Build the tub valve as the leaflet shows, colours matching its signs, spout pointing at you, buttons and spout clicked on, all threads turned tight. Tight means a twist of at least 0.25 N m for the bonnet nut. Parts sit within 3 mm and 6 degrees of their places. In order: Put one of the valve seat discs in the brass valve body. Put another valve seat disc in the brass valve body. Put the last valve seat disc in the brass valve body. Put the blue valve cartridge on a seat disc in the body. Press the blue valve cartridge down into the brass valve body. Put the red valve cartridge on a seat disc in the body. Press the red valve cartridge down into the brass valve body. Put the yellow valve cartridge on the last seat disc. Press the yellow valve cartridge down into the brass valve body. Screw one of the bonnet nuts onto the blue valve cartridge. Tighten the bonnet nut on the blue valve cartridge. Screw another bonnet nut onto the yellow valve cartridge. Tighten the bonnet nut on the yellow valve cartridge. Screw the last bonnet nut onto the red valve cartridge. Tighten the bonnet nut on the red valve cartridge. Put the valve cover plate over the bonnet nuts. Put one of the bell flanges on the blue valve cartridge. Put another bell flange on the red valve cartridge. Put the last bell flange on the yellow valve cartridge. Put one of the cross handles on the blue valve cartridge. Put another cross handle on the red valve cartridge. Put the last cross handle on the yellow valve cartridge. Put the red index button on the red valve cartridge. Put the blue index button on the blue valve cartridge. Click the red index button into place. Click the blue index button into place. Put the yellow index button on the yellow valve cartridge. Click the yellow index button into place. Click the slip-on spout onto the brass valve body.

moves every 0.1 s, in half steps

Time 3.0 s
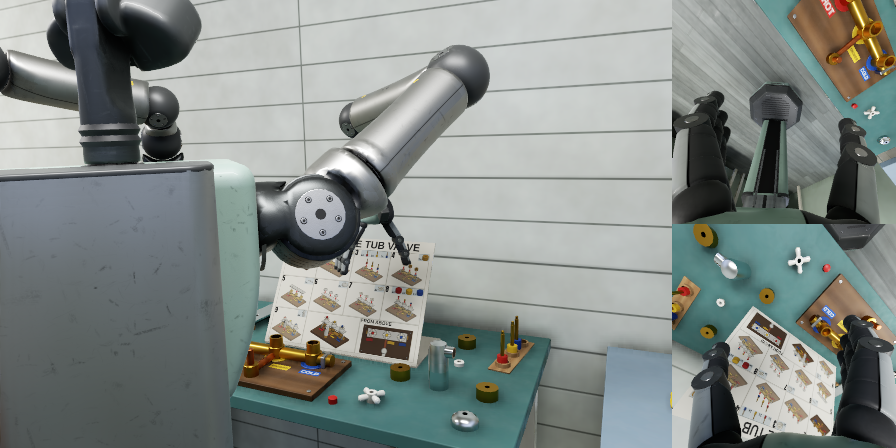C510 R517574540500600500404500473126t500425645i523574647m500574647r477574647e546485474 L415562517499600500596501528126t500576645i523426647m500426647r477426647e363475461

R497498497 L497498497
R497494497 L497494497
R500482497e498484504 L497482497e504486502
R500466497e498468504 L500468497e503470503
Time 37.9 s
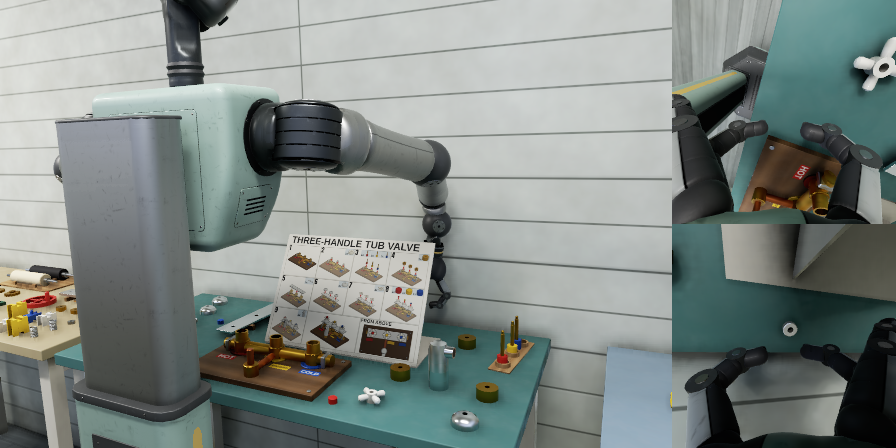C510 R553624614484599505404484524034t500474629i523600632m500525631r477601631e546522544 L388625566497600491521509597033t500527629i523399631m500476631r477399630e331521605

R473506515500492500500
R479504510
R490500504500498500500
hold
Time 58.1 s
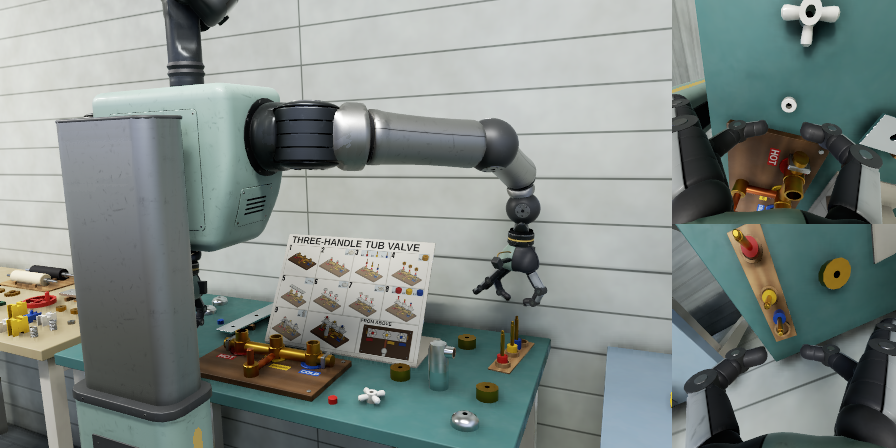C510 R604610571498600505435495576034t500473629i523600631m500525630r477603629e569513508 L402625582496600491534509594033t500527629i523399630m500476631r477399630e344519613

L494500500
hold
hold
L499500498
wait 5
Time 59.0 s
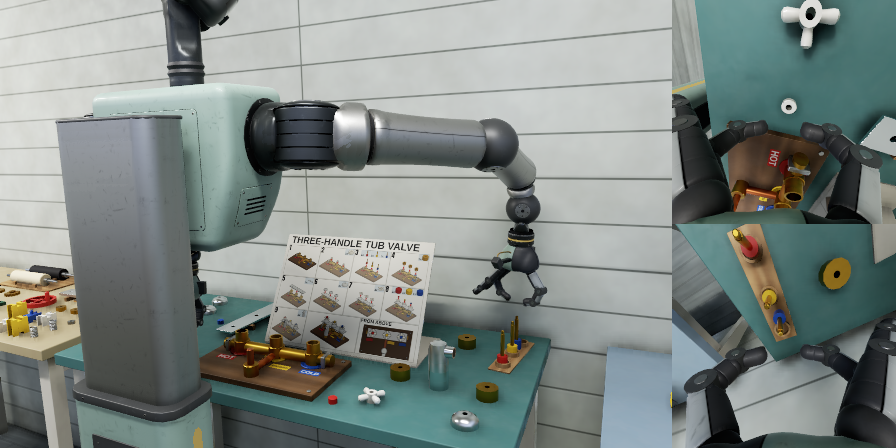C510 R604610571498600505435495576034t500473629i523600631m500525630r477603629e569513508 L401625582496600491534509594033t500527629i523399630m500476631r477399630e343519613

L502520499
L502542499
L502552499
L500548500m500502500
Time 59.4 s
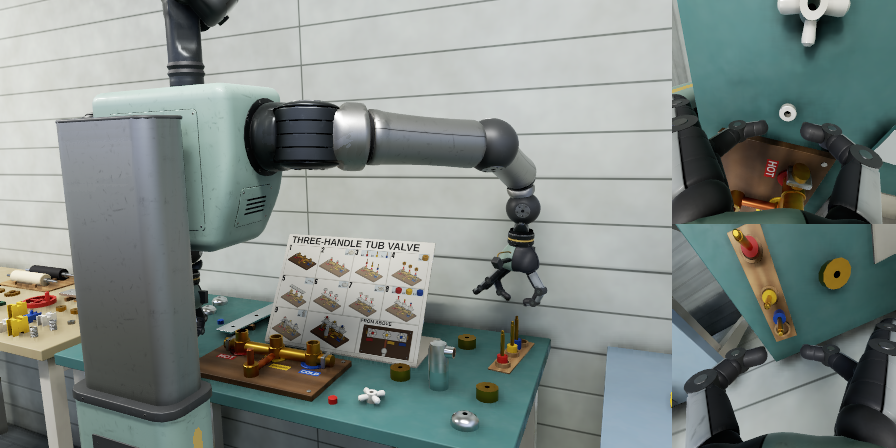C510 R604610571498600505435495576034t500473629i523600631m500525630r477603629e569513508 L402632582496600491534510594033t500527629i523399630m500476631r477399630e345524613

L499540498t500496500m500505500
L499526498t500492500
L499514498t500491500m500505500
Lt500497500m500505500
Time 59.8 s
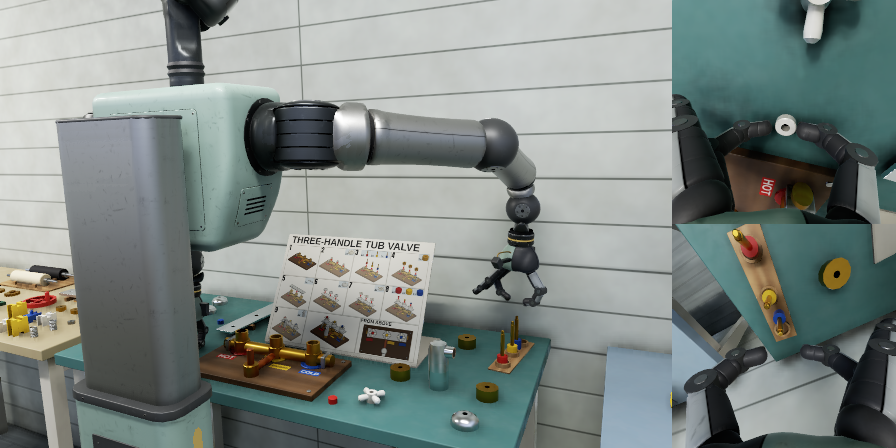C510 R604610571498600505435495576034t500473629i523600631m500525630r477603629e569513508 L402639582496600491534510594023t500521630i523399630m500480631r477399630e346527613

Lt500498499m500505500
Lt500502499m500502499
Lt500498498i500501500m500506497r500501501
Lt500495496i500504503m500510494r500504503
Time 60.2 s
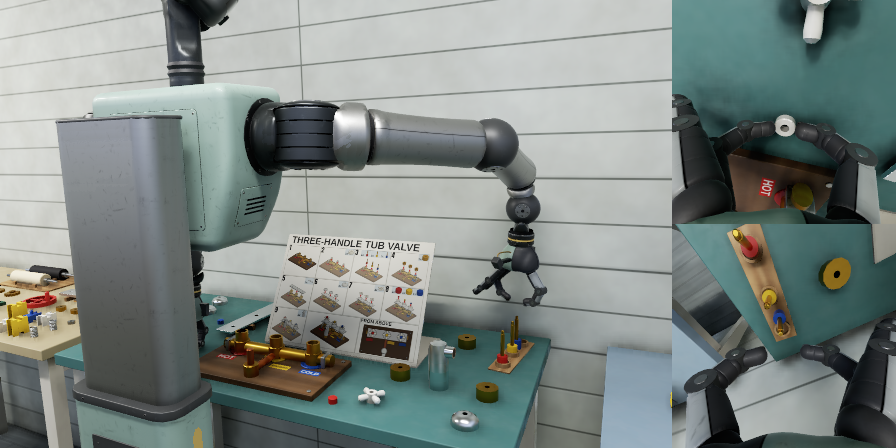C510 R604610571498600505435495576034t500473629i523600631m500525630r477603629e569513508 L402639582496600491534509594019t500521629i523401632m500484630r477399631e346527613

Lt500493496i500507505m500511494r500507506
Lt500493497i500505504m500510496r500507505
Lt500492497i500503502r500506505
Lm500512495r500506504
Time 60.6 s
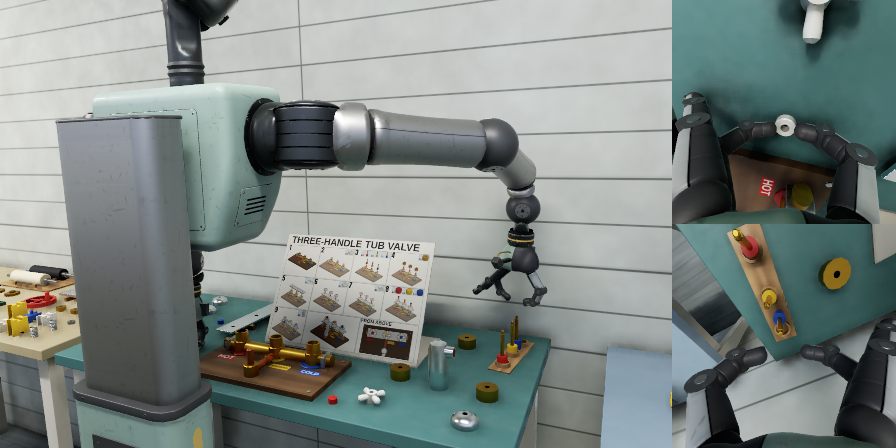C510 R604610571498600505435495576034t500473629i523600631m500525630r477603629e569513508 L402639582496600491534509594018t500520629i523410640m500484630r477409638e346527613

Lt500491496i500501500
L499498498
L499494498i500498499m500513494r500504503
L499488498r500506503
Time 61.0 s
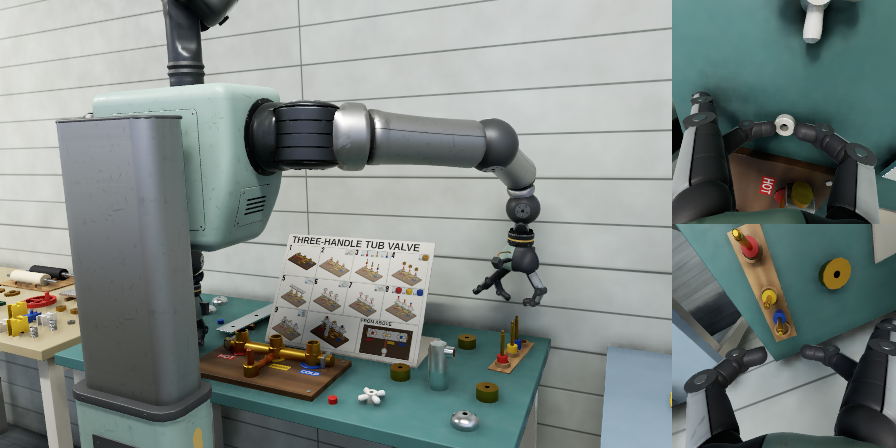C510 R604610571498600505435495576034t500473629i523600631m500525630r477603629e569513508 L402638582496600491534510594017t500519629i523414642m500484631r477411640e346527613

L499478498t500492496m500513493r500504503
L499470498t500493497m500512494r500501500
L499468498m500511495r500501501e500478506
L497470500t500494497r500498499
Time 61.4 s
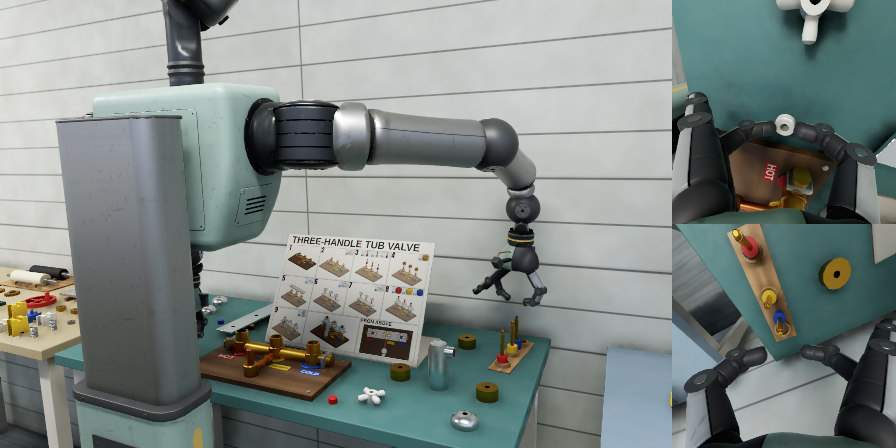C510 R604610571498600505435495576034t500473629i523600631m500525630r477603629e569513508 L402632582496600491534509594017t500519629i523412640m500484631r477416643e345524613

L500480500m500510495
Lm500509495
Lt500495497
hold
L499496498500498500500m500508496
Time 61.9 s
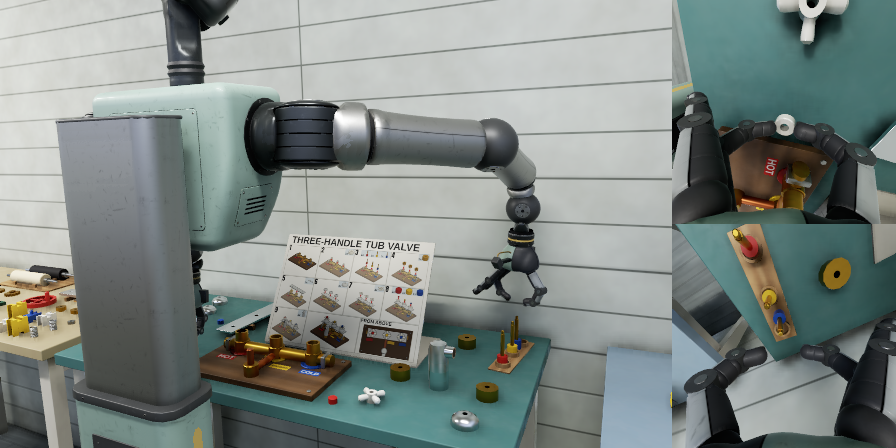C510 R604610571498600505435495576034t500473629i523600631m500525630r477603629e569513508 L402631583496600491534509594017t500520629i523411640m500484631r477413641e345522613

L500482497499490498500
L506466498499480498500
L519458497497472500500
L532458494496470498500
